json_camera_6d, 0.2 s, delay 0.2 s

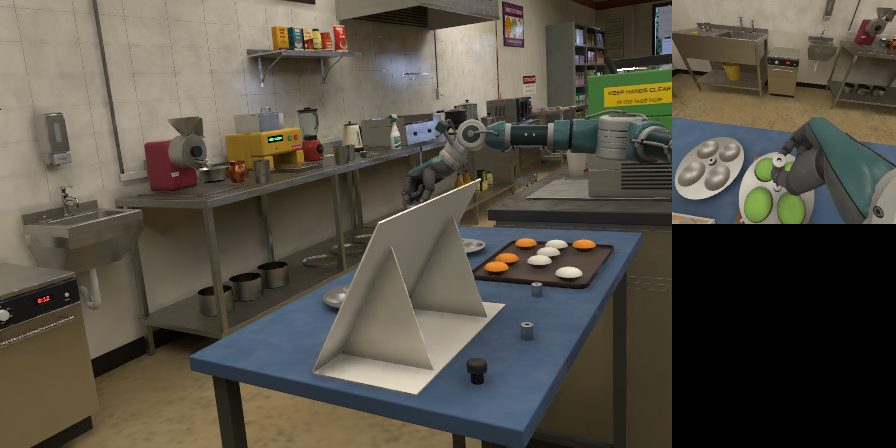R 187 -42 1458, -29 94 -20, -71 -7 70, 8, tips 16 29 124, 16 60 125, 7 45 63, -10 43 56, -22 42 51. Base. Camera 440, -9 -98 -20
{"arm": {"position": [0.187, -0.042, 1.458], "rotation": [-0.638, -0.344, -0.689, -0.713, -0.071, 0.697], "gripper": 0.008, "thumb": [0.016, 0.029, 0.124], "index": [0.016, 0.060, 0.125], "middle": [0.007, 0.045, 0.063], "ring": [-0.010, 0.043, 0.056], "little": [-0.022, 0.042, 0.051]}, "base": [0.000, 0.000, 0.000]}

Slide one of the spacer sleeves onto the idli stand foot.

{"arm": {"position": [0.191, 0.004, 1.467], "rotation": [-0.639, -0.344, -0.688, -0.713, -0.071, 0.697], "gripper": 0.000, "thumb": [0.017, 0.041, 0.121], "index": [0.018, 0.049, 0.122], "middle": [0.007, 0.045, 0.063], "ring": [-0.011, 0.043, 0.056], "little": [-0.022, 0.042, 0.051]}, "base": [0.000, 0.000, 0.000]}
